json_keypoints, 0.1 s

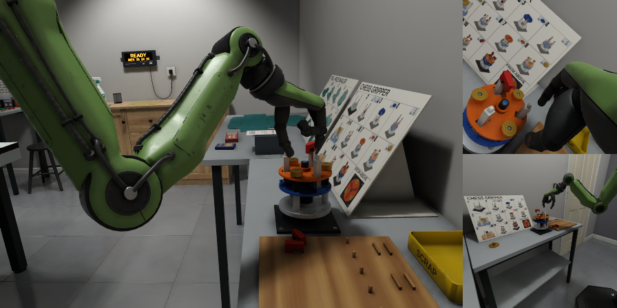R 522 -261 186, 14 -5 -99, 93 -34 15, 28, tips 15 17 124, 16 77 126, 6 43 74, -10 40 66. Base. Camera 55 -676 352, 56 78 -27, 81 -59 -5
{"arm": {"points": [505.2, -255.5, 304.8, 499.4, -252.7, 182.5, 544.3, -269.2, 189.6], "thumb": [14.7, 16.9, 124.1], "index": [15.7, 77.1, 125.7], "middle": [6.5, 43.3, 73.8], "ring": [-10.0, 40.4, 65.9]}, "base": [0.0, 0.0, 0.000]}

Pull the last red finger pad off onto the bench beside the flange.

{"arm": {"points": [521.0, -238.4, 308.4, 512.1, -245.8, 186.5, 559.2, -255.8, 193.4], "index": [15.8, 77.8, 125.8], "middle": [6.5, 43.3, 73.9], "ring": [-10.0, 40.6, 66.3]}}
